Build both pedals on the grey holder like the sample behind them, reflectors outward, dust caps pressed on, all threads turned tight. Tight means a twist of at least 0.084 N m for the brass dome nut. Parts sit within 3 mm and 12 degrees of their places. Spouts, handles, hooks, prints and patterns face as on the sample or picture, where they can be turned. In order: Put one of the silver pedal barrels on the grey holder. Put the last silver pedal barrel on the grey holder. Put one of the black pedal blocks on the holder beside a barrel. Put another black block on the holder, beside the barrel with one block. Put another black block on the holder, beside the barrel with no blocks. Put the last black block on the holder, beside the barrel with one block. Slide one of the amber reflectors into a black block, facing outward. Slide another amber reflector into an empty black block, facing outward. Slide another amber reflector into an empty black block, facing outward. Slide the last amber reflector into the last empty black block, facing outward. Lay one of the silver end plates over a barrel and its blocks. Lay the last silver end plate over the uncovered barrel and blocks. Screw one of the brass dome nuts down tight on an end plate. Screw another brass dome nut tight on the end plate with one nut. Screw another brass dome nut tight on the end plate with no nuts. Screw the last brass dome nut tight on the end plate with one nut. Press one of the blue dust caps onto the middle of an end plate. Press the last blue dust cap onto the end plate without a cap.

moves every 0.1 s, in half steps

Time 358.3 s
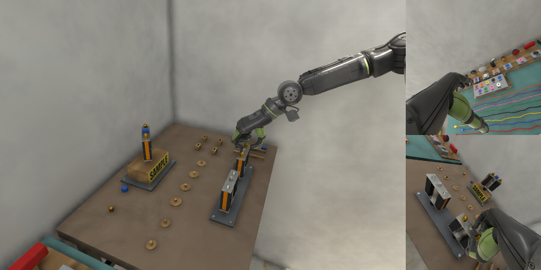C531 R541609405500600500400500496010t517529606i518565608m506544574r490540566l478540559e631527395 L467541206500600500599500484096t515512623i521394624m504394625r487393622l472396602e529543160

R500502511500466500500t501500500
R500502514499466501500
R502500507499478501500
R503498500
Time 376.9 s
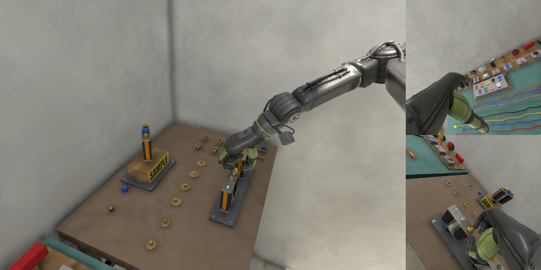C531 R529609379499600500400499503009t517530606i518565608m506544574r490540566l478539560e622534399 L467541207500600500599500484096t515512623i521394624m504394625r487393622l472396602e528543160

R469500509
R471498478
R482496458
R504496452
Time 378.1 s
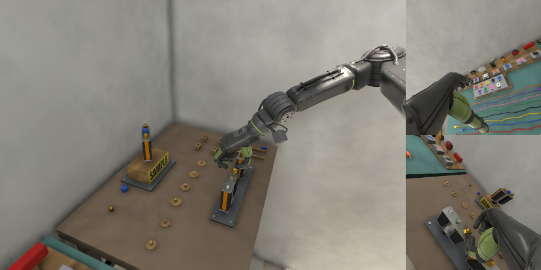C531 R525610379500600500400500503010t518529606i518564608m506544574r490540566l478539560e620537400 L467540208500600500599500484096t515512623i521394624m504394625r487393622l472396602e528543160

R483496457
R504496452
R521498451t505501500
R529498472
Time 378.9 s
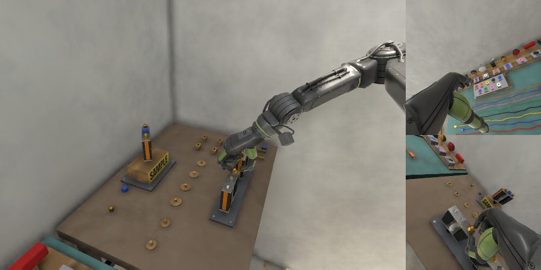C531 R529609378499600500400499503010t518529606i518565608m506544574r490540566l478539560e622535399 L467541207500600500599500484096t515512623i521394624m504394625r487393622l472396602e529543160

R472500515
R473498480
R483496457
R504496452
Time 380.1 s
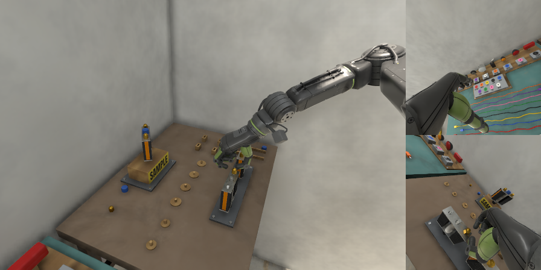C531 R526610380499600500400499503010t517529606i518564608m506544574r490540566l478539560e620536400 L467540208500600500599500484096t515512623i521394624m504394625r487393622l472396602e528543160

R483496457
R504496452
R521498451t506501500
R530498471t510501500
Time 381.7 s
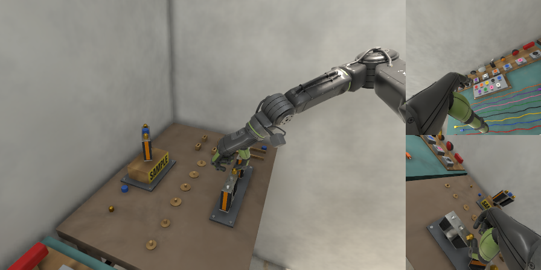C531 R524609377500600501400500504011t510528607i518564608m506544574r490540566l478539560e617539401 L467540208500600500599500484096t515512623i521394624m504394625r487393622l472396602e529543160

R509498467t511502498
R521498457t512502498
R529498472t513503497
R531498513t503501499
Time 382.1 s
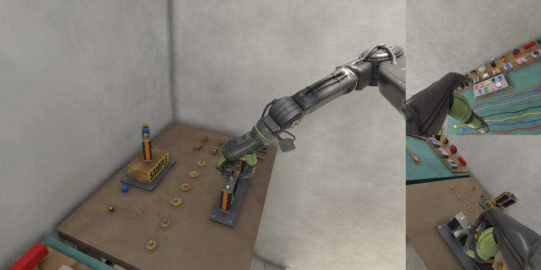C531 R528609372499600500400499503009t522530605i518564608m506544574r490540566l478539560e619537400 L467541206500600500599500484096t515512623i521394624m504394625r487393622l472396602e529543160

R519498540t497499501e527486492
R501498551t495499502e511498497
R484500543t496499501
R472500512
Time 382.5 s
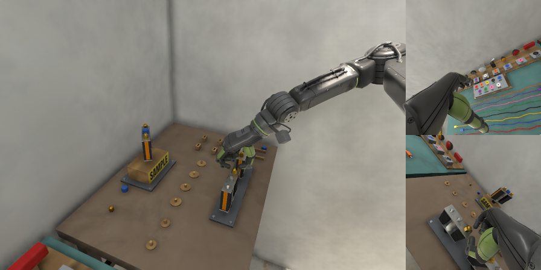C531 R528609380499600500400499503009t518530606i518565608m506544574r490540566l478539560e621535399 L467540207500600500599500484096t515512623i521394624m504394625r487393622l472396602e528543160

R471498478
R483496457
R504496452
R521498451
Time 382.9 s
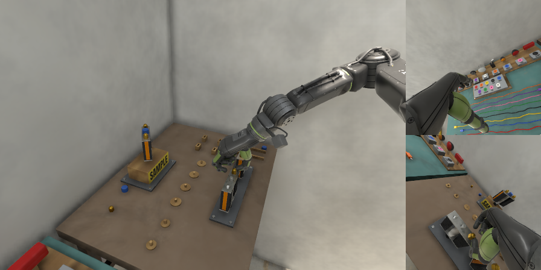C531 R525610374500600500400500504011t512528607i518564608m506544574r490540566l478539560e618538401 L467540208500600500599500484096t515512623i521394624m504394625r487393622l472396602e528543160

R530496471t508501499
R530496512t504501499
R518498539t501500500
R500500550
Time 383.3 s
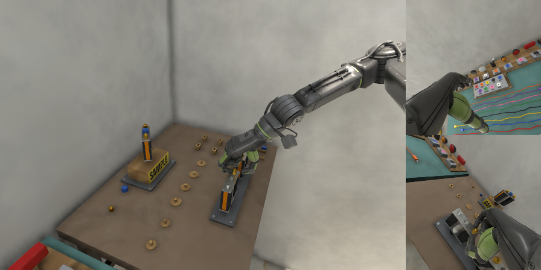C531 R529609376499600500400499503011t518529606i518566608m506544574r490540566l478539560e621535399 L467541206500600500599500484096t515512623i521394624m504394625r487393622l472396602e529543160

R484500543
R472498512
R473498480
R483498457
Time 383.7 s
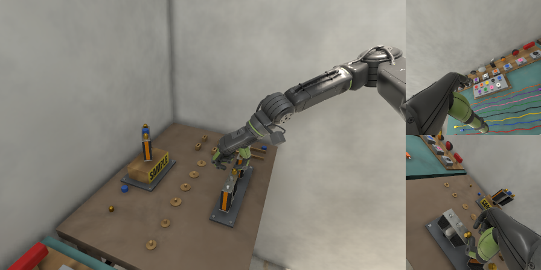C531 R524610378500600500400500504010t515529607i518564608m506544574r490540566l478539560e618538400 L467540208500600500599500484096t515512623i521394624m504394625r487393622l472396602e528543160

R504496452
R520496450
R529496472t508501499
R530498512t503501499
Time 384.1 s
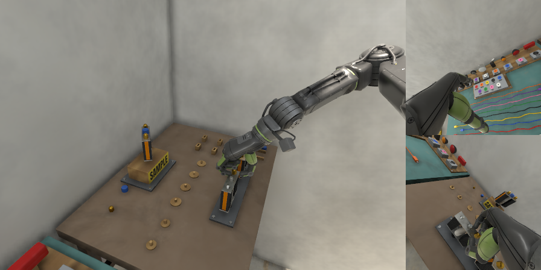C531 R528609372499600500400499503010t518529606i518564608m506544574r490540566l478539560e619537400 L467541207500600500599500484096t515512623i521394624m504394625r487393622l472396602e529543160

R519498540t501501500
R503498549t499500500
R484500543t499500500
R471500514
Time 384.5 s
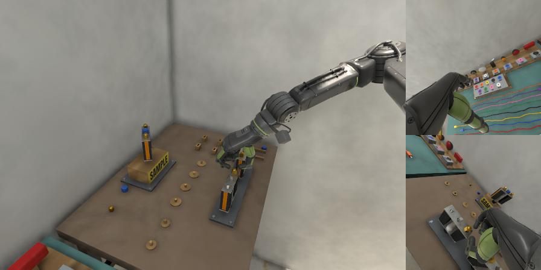C531 R527609380500600500400500503010t517529606i518565608m506544574r490540566l478539560e621534399 L467540207500600500599500484096t515512623i521394624m504394625r487393622l472396602e528543160

R473498480
R483496457
R504496452
R520498450
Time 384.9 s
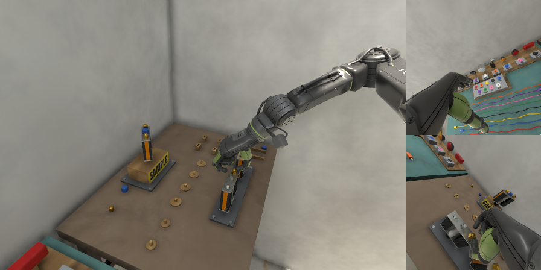C531 R525610374500600500400500504011t513528607i518564608m506544574r490540566l478539560e618538400 L467540208500600500599500484096t515512623i521394624m504394625r487393622l472396602e528543160

R529496472t508502499
R531496513t503501500
R519498540t501500500
R500500550
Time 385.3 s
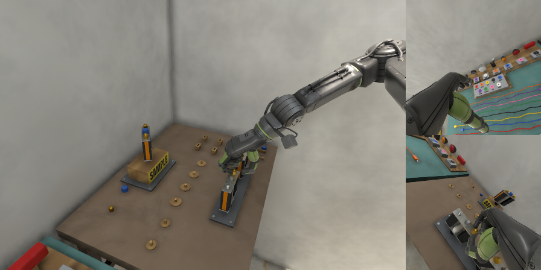C531 R529609376499600500400499503011t518529606i518566608m506544574r490540566l478539560e621534399 L467541206500600500599500484096t515512623i521394624m504394625r487393622l472396602e529543160

R484500543
R472500515
R473498480
R483496457
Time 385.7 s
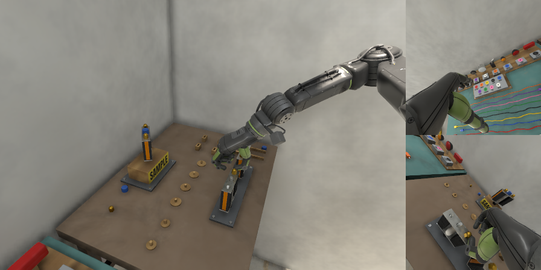C531 R524610378500600500400500504010t515529607i518564608m506544574r490540566l478539560e618537400 L467540208500600500599500484096t515512623i521394624m504394625r487393622l472396602e528543160

R504496452
R520496450
R529496472t508501499
R530498512t503501499
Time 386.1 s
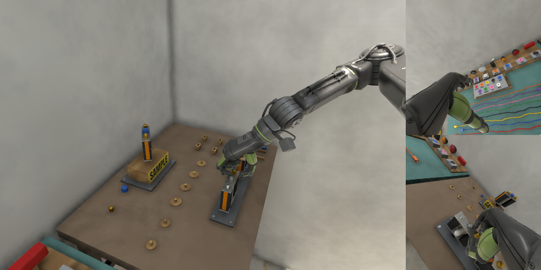C531 R528609372499600500400499503010t518529606i518564608m506544574r490540566l478539560e619536400 L467541207500600500599500484096t515512623i521394624m504394625r487393622l472396602e529543160

R518498539t500501500
R500498550
R484500543t499500500
R473500513
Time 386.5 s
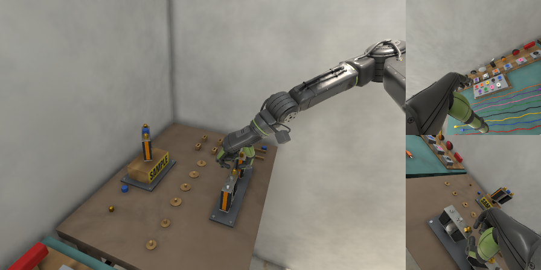C531 R527610380500600500400500504009t518530606i518565608m506544574r490540566l478539560e621534399 L467540207500600500599500484096t515512623i521394624m504394625r487393622l472396602e528543160

R473498480
R483496457
R504496452
R520496450t506501500
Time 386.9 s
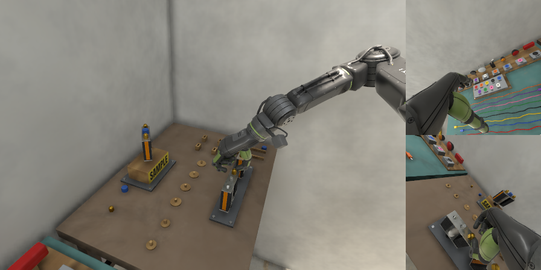C531 R525610374500600500400500504011t511528607i518564608m506544574r490540566l478539560e617537400 L467540209500600500599500484096t515512623i521394624m504394625r487393622l472396602e528543160

R530496471t508501500
R530498512t504501500e529478492
R518498539t501500500
R500498550
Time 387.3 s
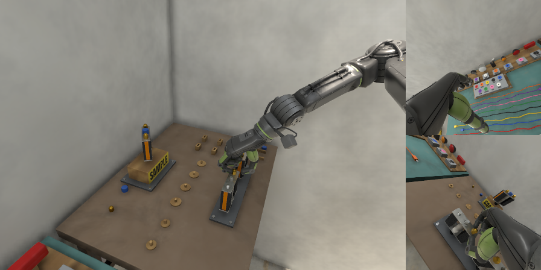C531 R529609376499600500400499503010t518529607i518566608m506544574r490540566l478539560e621534399 L467541206500600500599500484096t515512623i521394624m504394625r487393622l472396602e529543160

R486500541t499500500
R472500512
R473498480
R481496460
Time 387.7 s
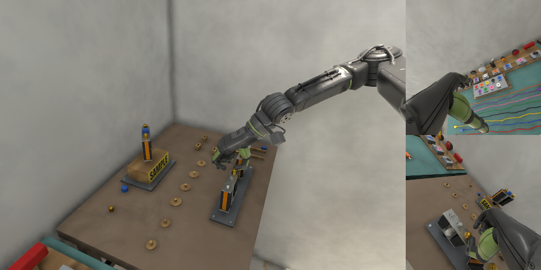C531 R524610378500600500400500504011t515528607i518564608m506544574r490540566l478539560e618537400 L467541208500600500599500484096t515512623i521394624m504394625r487393622l472396602e528543160

R491496466
Rt506501499
Rt508502499
Rt509502499
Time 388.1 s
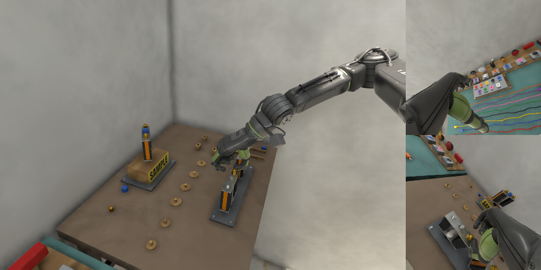C531 R524609377500600501400500504011t510528607i518564608m506544574r490540566l478539560e617538401 L467540208500600500599500484096t515512623i521394624m504394625r487393622l472396602e528543160

R499496480t510503499
R510498466t511503498
R521498454497498500500t512503498
R519498457497484500500t516502498
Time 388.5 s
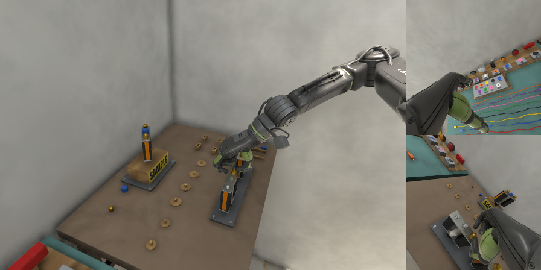C531 R526610372500600499400500501009t516529606i518564608m506544574r490540566l478539560e618537400 L467540208500600500599500484096t515512623i521394624m504394625r487393622l472396602e529543160

R511496471499470499500t517502499
R504498501501468499500t501500500
R502500510500466500500t495499502
R502502513499466501500t494499501
